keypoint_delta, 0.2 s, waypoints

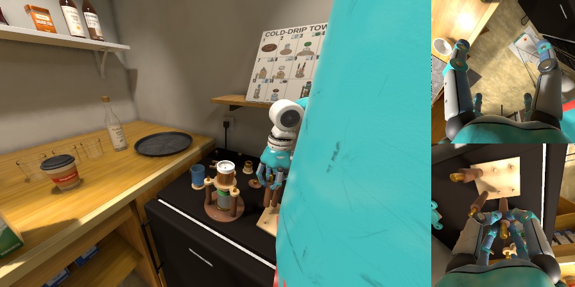R 172 299 352, 0 100 0, -100 0 2, 16, tips 0 -13 124, 14 0 123, 0 17 124, -16 0 123. L -395 17 34, 0 100 0, 53 0 85, 126, tips 0 73 123, 73 0 123, 0 -73 123, -73 0 123. Base. Head -58 25. Camera 445, 0 42 91, 100 0 0

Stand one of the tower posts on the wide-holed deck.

R469467500486500501516500500t500508496i491500495m500488495r512500494 L499500500 B500500500
